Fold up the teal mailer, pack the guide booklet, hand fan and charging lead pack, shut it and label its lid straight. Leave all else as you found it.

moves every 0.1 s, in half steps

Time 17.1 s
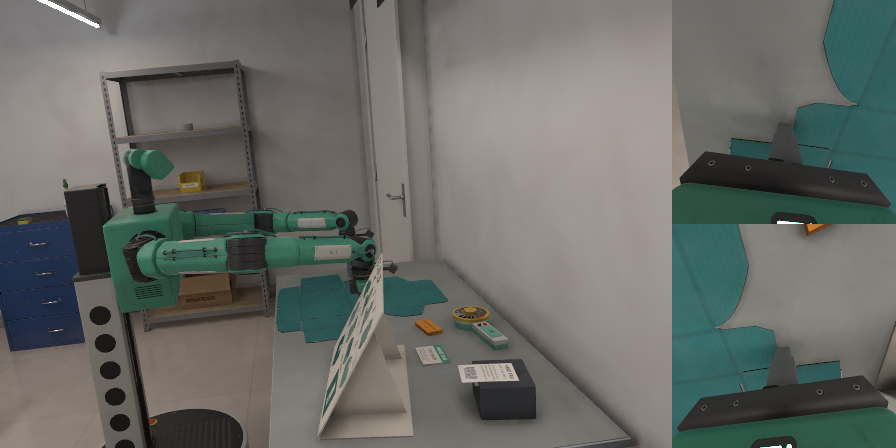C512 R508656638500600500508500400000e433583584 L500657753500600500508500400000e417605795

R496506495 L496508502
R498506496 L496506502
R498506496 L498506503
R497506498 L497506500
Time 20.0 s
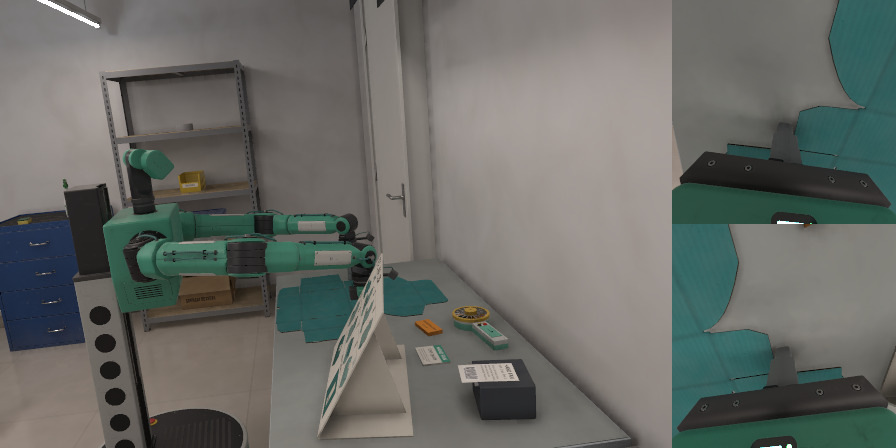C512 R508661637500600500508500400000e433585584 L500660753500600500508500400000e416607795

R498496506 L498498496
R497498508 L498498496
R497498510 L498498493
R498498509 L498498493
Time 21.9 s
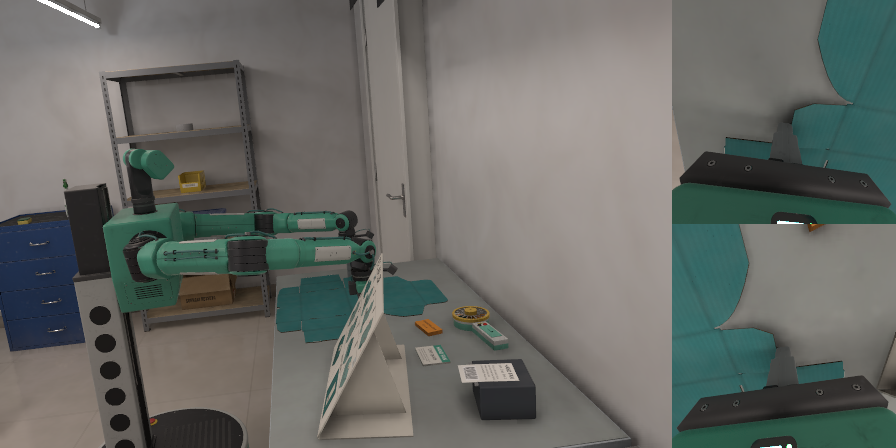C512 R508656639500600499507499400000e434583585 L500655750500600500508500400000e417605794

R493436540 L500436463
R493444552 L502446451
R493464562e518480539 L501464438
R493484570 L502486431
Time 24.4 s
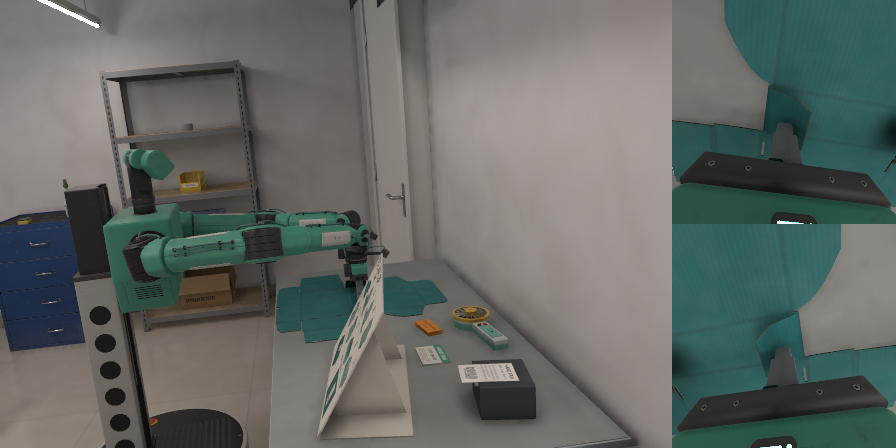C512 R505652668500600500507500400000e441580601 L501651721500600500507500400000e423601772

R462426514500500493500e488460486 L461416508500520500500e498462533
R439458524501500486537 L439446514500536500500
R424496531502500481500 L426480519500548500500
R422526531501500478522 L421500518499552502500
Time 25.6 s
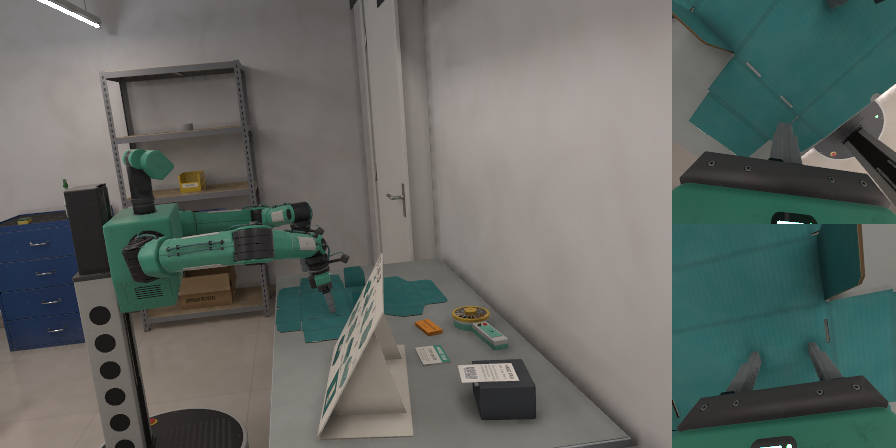C512 R482659675520598501507500400070e437579592 L457641729501600500420501440000e411603808

R500512500 L411532488500554503500
L410540477500552503500
L411546466499546502500
L417548458499542502500
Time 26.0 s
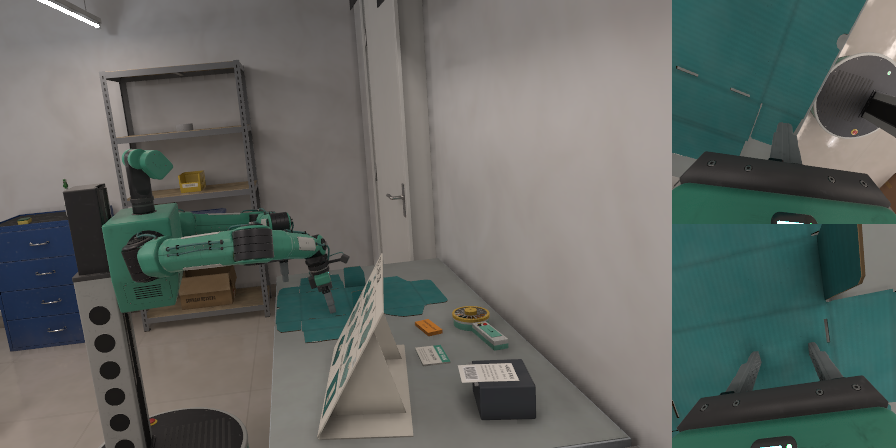C512 R482659675521598501507500400070e437579592 L438649725500600500403500474000e408609811

L433540462500534500500
L450528473500524500500e504514488
L474514485499512502500e503504492
hold
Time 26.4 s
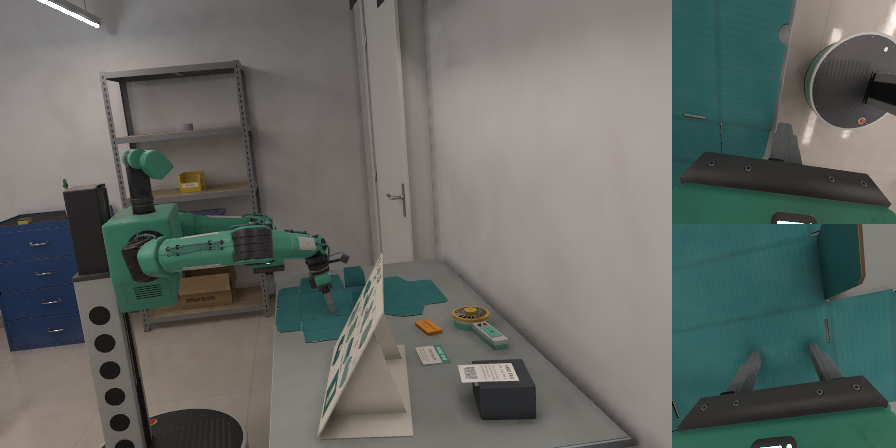C512 R482659675520598501507500400070e437579592 L427656719500600500400500492000e409613808

hold
L499498502500500500500
hold
R500514500
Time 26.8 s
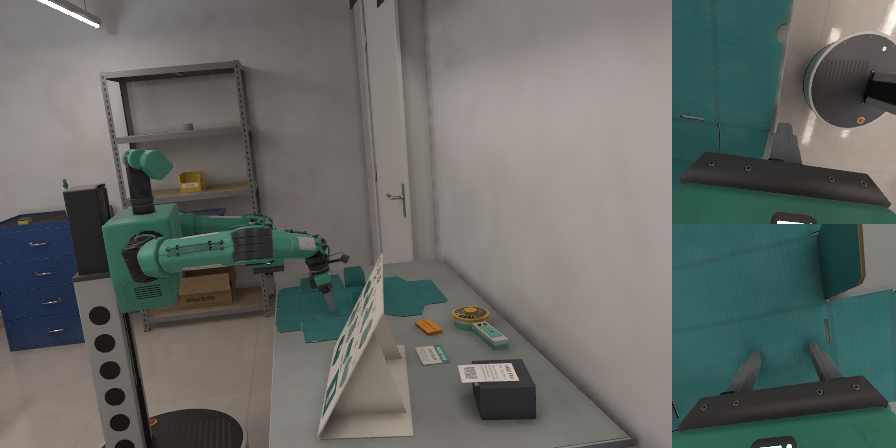C512 R482659675520598501507500400070e437579592 L427656719500600500400500493000e409613808

R500516500
R500518500
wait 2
R499518502
R498518516
R497518530
R496518545
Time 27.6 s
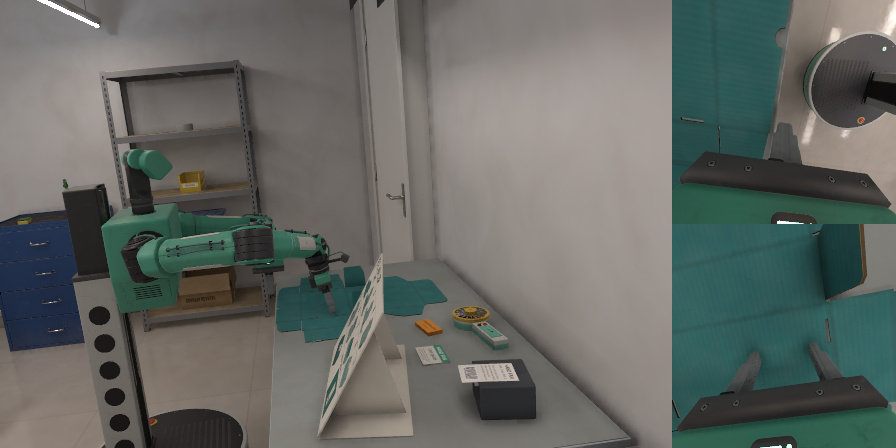C512 R482659676521598501507500400071e438579594 L427656718500600500400500493000e409613808

R495518546
R494518545
R492518544
R492518544
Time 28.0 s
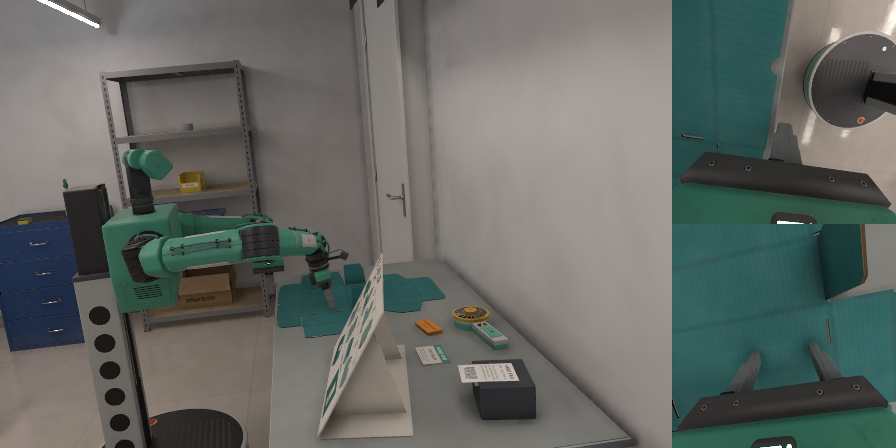C512 R481659685521598501507499400070e441580601 L427656718500600500400500493000e409613808

R493518542
hold
R495518506
hold
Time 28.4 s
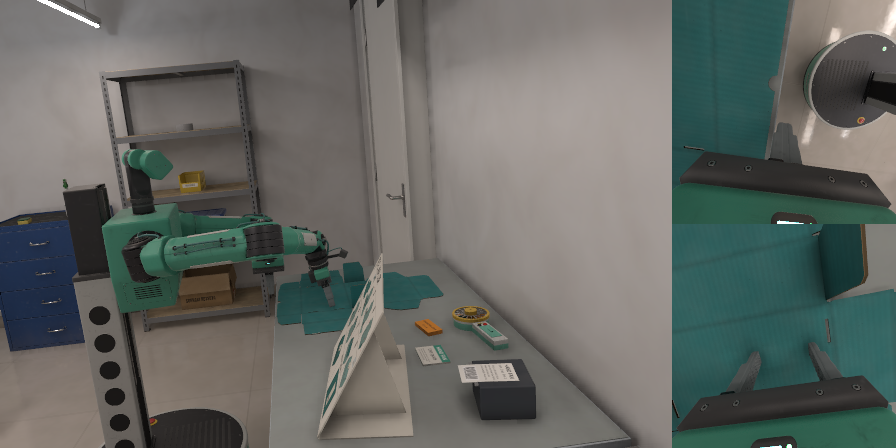C512 R481659690521598501507499400070e442580605 L427656719500600500400500493000e409613808

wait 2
R497520500
R497526500
R497530500 L500500500
hold
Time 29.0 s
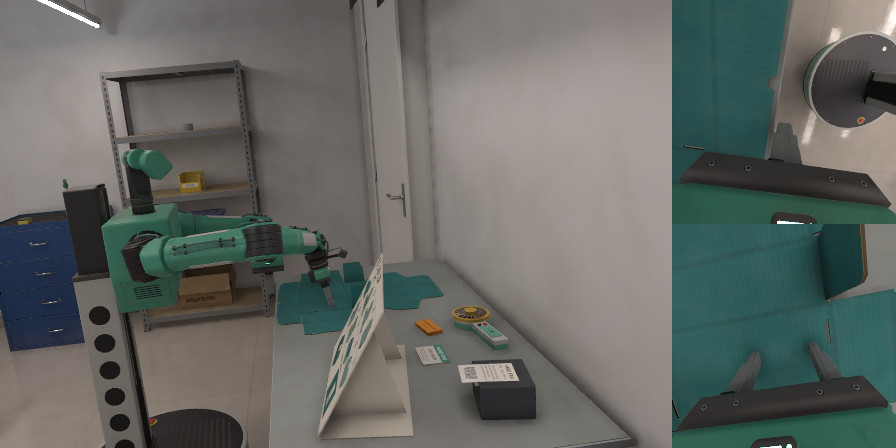C512 R481659690521598501507500400070e443580604 L427656719500600500400500493000e409612808

R496532499
hold
R496534499
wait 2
L502500501
L500504503
L501506506
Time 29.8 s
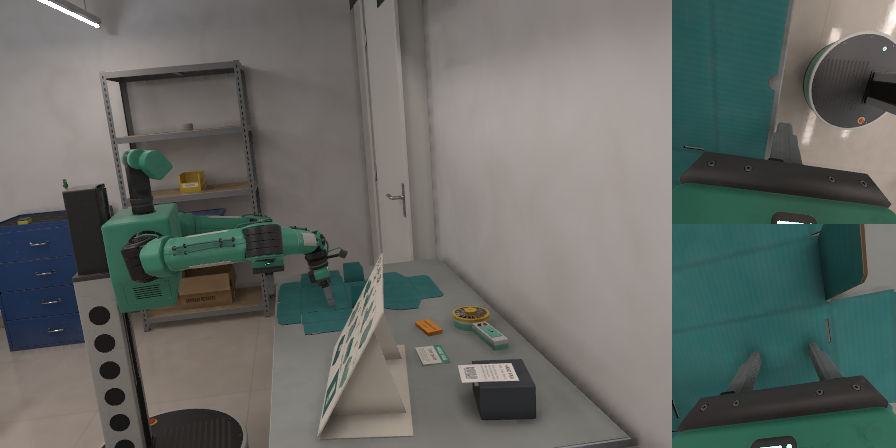C512 R481659690522598501507500400070e443581604 L427656719500600500400500493000e409613808

L501508506
L501506506
L501506506
L502506504
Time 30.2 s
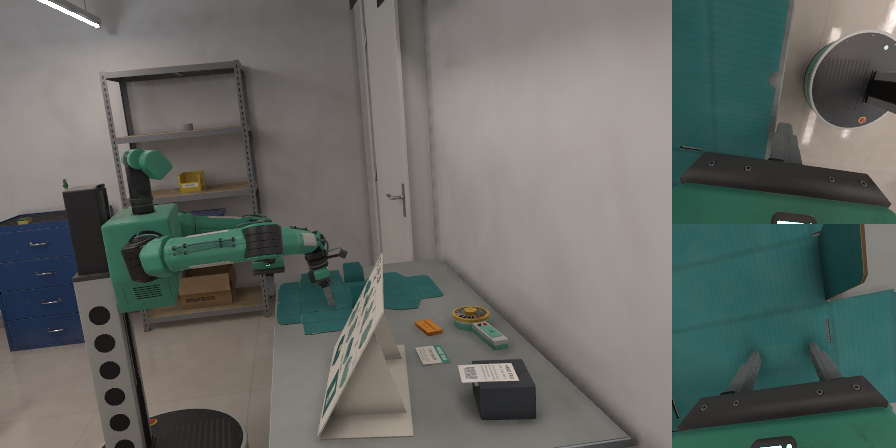C512 R481659690522598501507499400070e443581604 L427657720500600500400500493000e408614810

L502508501
L500508500
L500506500
L500506500
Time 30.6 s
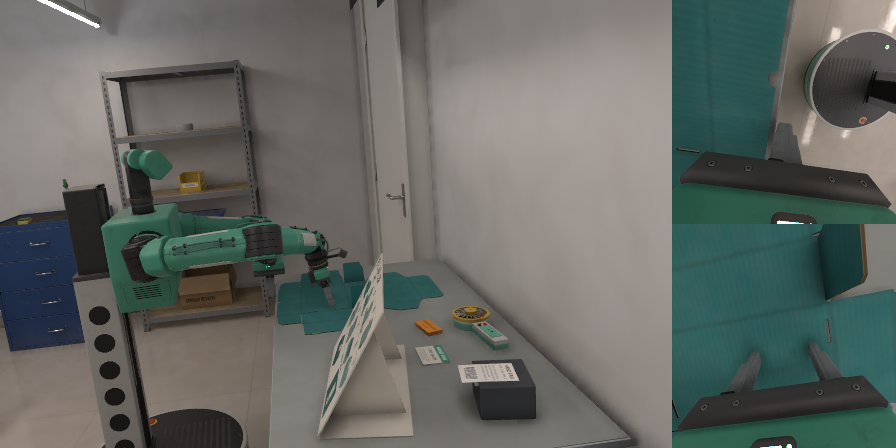C512 R481659690521598501507499400070e443581604 L427659720500600500400500493000e408614810

L502506501
L502506501
L500506500
L500506500
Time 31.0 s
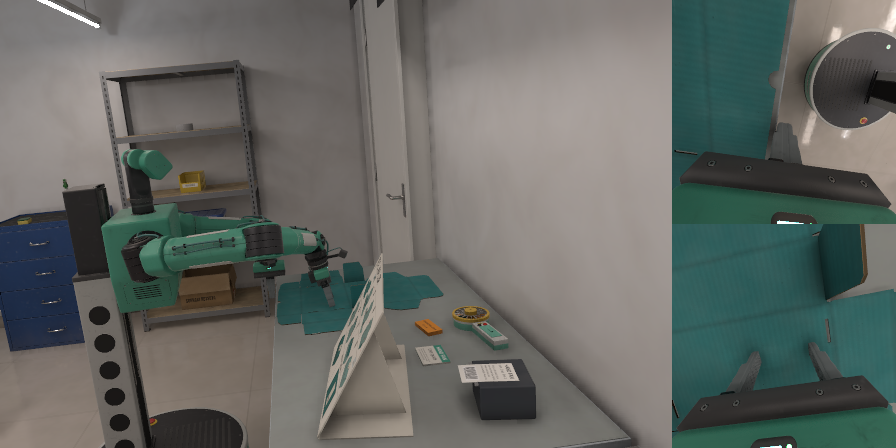C512 R481659690522598501507499400070e443581604 L427661720500600500400500493000e408615810

hold
hold
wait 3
L503502500
hold
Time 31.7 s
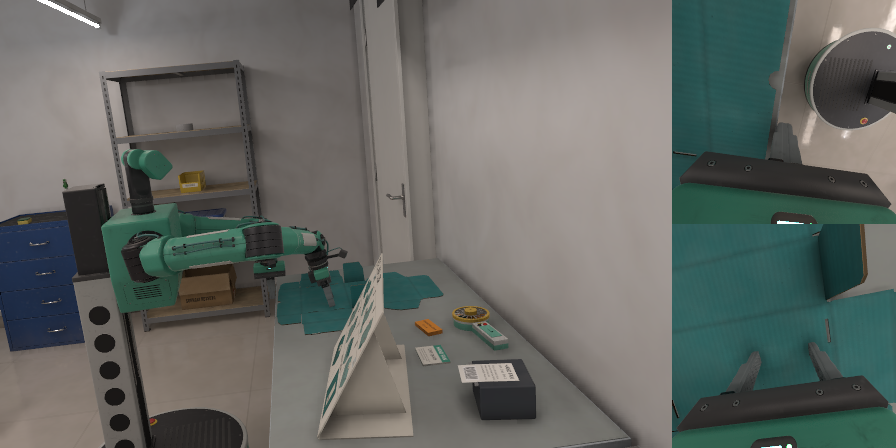C512 R481659690522598501507499400070e443581604 L428661720500600500400500493000e408615810

hold
hold
L500494500
L500488500
hold
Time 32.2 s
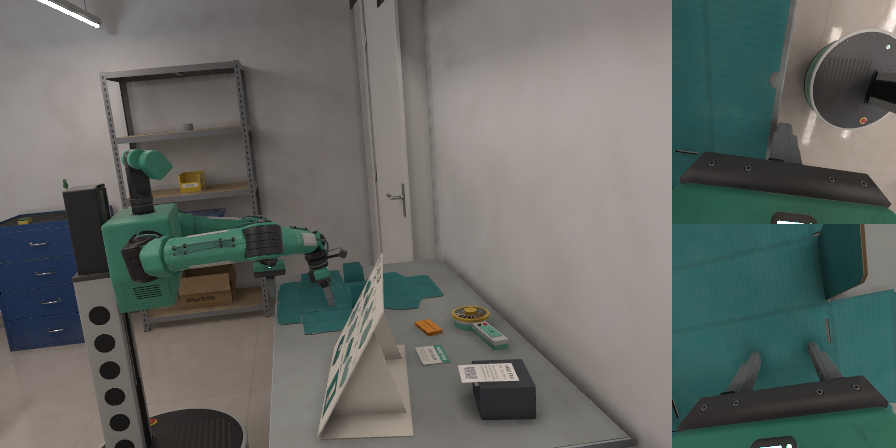C512 R481659690522598501507499400070e443581604 L428660720500600500400500493000e408615810

hold
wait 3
L503500500
L506500499
L507500500
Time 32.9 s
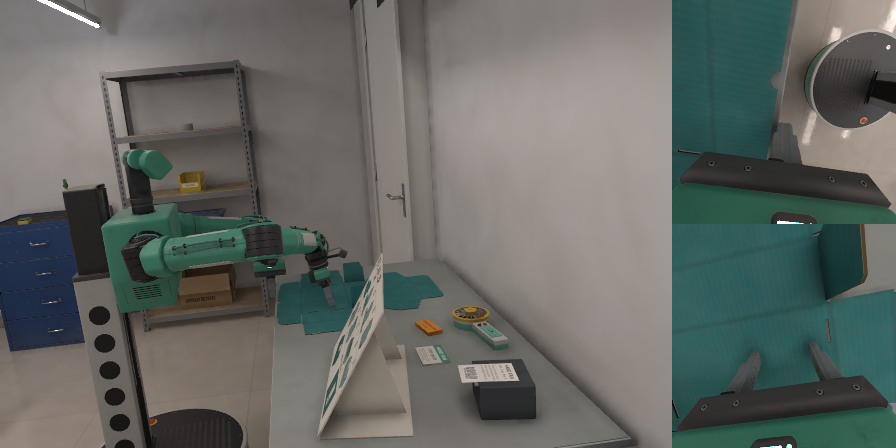C512 R481659690522598501507499400070e443581604 L428660720500600500400500493000e408615809

L507500500
L507500500
L507500500
L509500502
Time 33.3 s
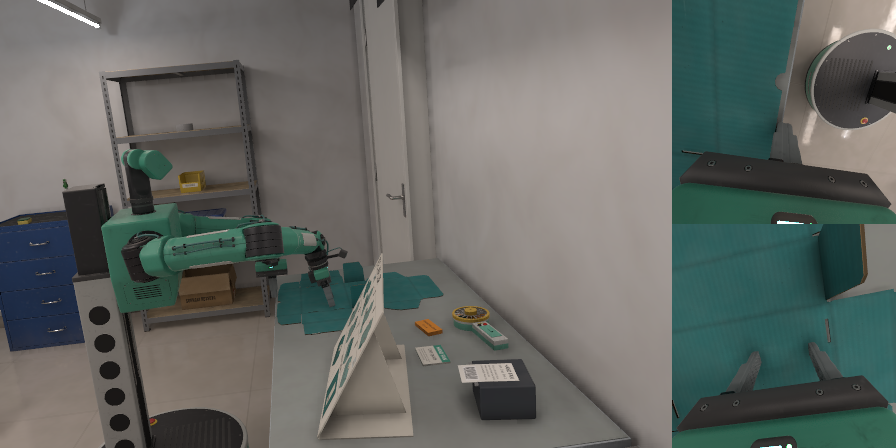C512 R481659690521598501507499400070e443581604 L430660720500600500400500493000e408614809

L509500502
L507500500
L507500500
L500500500
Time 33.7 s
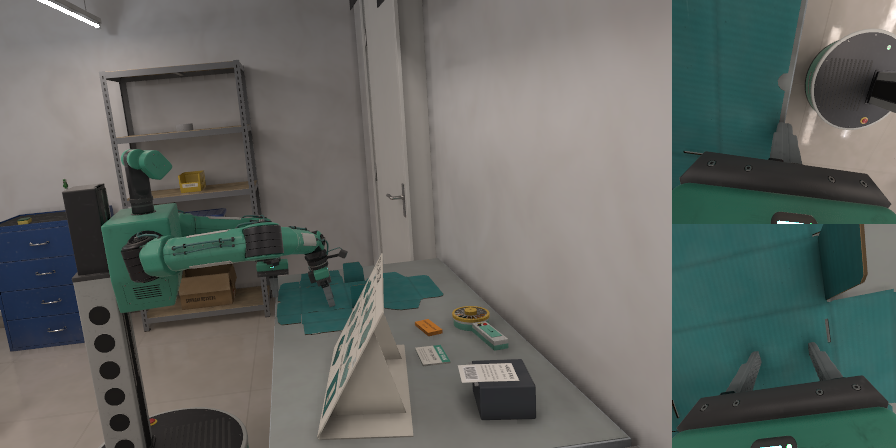C512 R481659690522598501507499400070e443581604 L430660720499600500400499493000e408614809

hold
hold
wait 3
L506500499
L510500500
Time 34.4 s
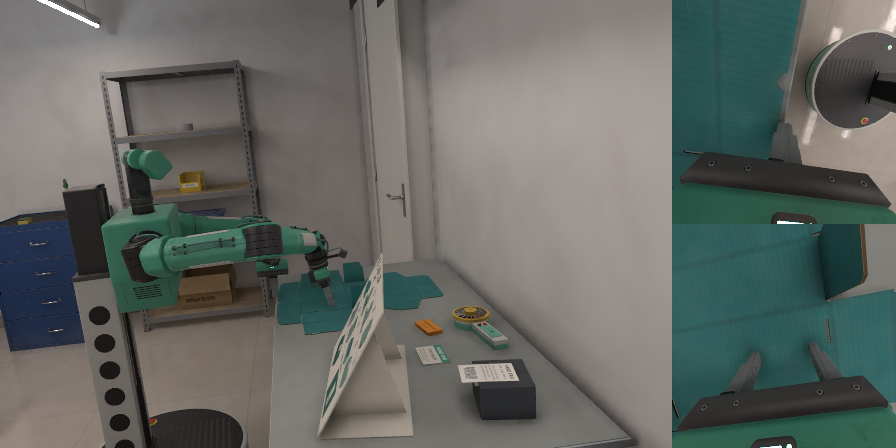C512 R481659690522598501507499400070e443581604 L430660720500600500400500493000e408614809

L512492501
L513480502
L520462503500500497500
L523448502
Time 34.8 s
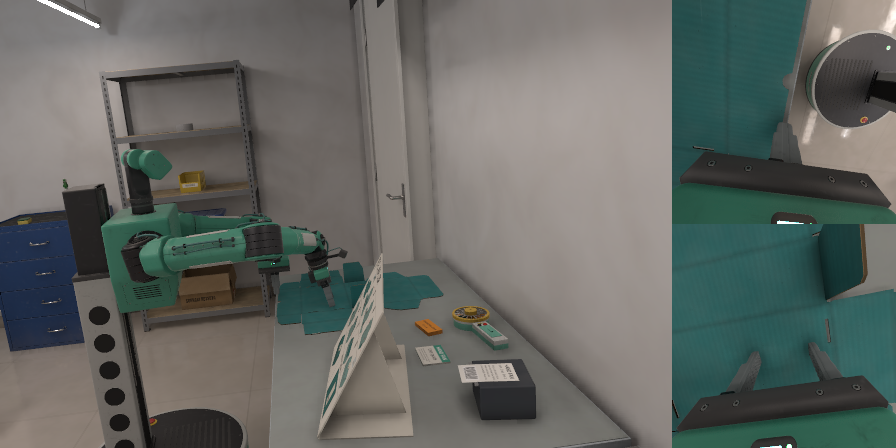C512 R481659690522598501507499400070e443581604 L433656721499600500400499493000e409612809

L526442502
L532444501
L543456502
L552468504
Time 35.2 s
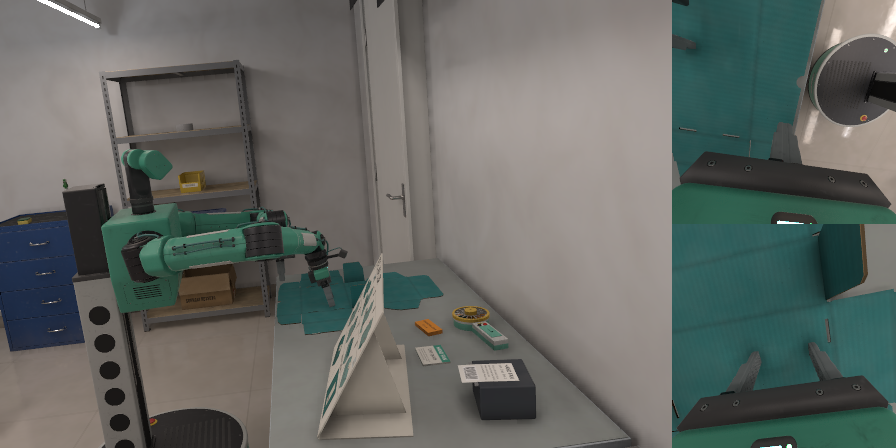C512 R481659690522598501507500400070e443581604 L439644721500600500400500493000e411606807

L561482506
L565494504
L565504504
L563512502
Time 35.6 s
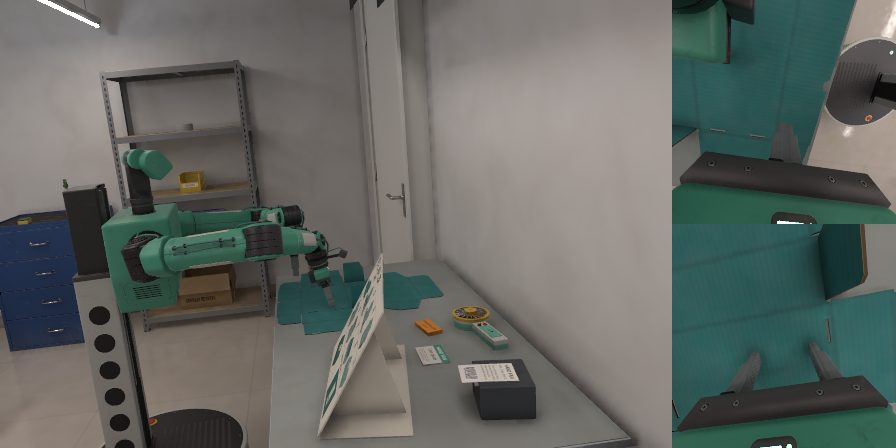C512 R481659690521598501507499400070e443581604 L453642722499600500400499493000e413604804

L559522504
L554530505
L540528503
L527524500e503500492
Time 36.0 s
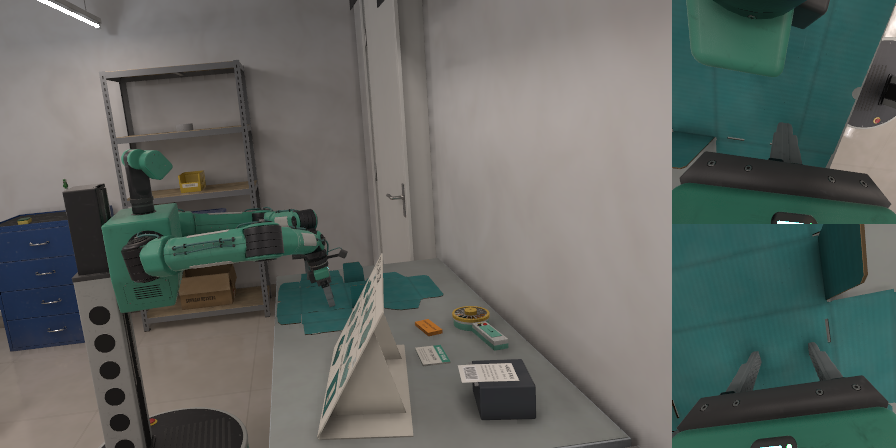C512 R481659690521598501507499400070e443580604 L464647723499600500400499493000e415606800

L516520502e503504492
L513518502e501508496
L512520501
L510520500
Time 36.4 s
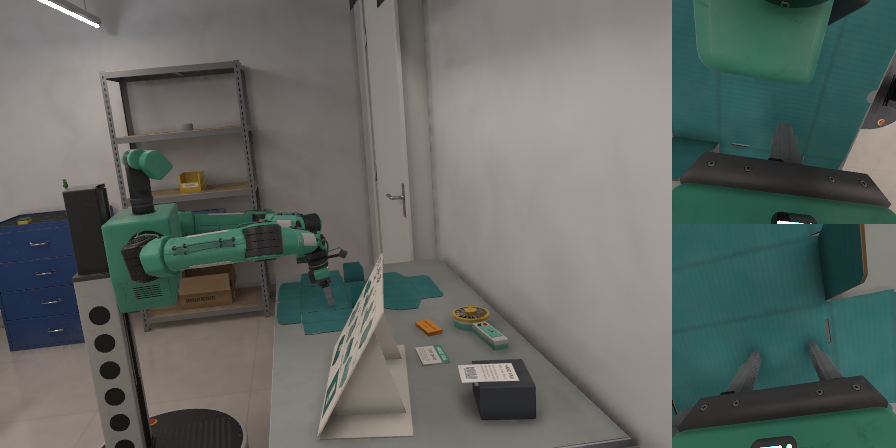C512 R481659690522598501507499400070e443581604 L467652723500600500400500493000e415607799

L507520500
L507520500
hold
hold
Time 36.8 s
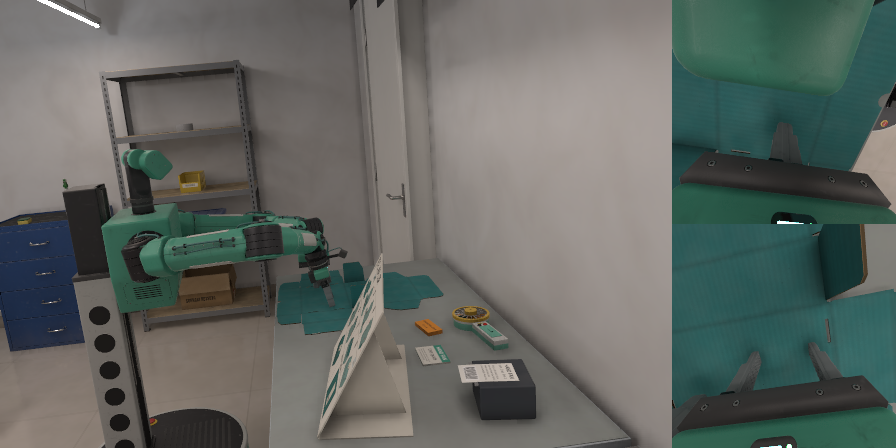C512 R481659690521598501507499400070e443580604 L468655723500600500400500493000e415608798

L500500500
hold
L497502500
L484500501
L466500499
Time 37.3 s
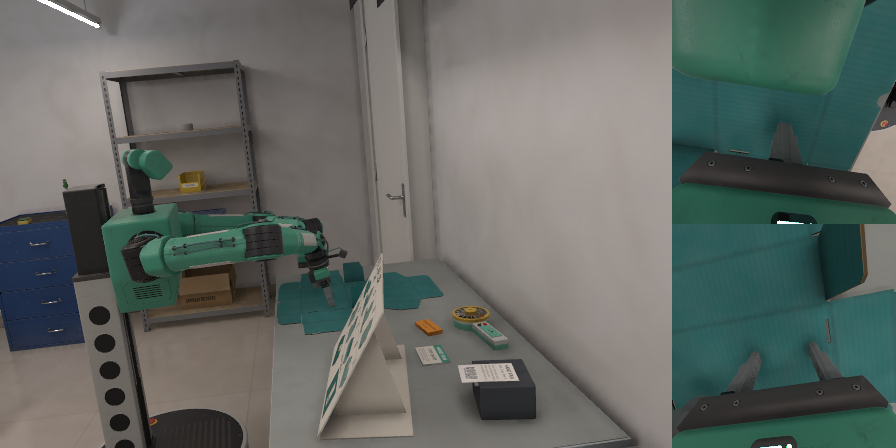C512 R481659690521598501507500400070e443580604 L467655723500600500400500493000e415609799

L445500496
L428500496
L421500496
L418500496e486504525
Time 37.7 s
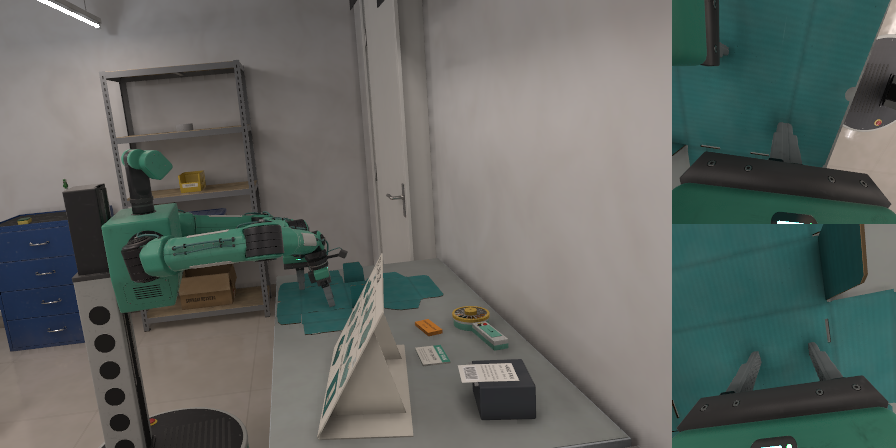C512 R481659690522598501507500400070e443581604 L453655722501600500400501493000e412611804

L421502496
L425504496
L437506498
L448508496
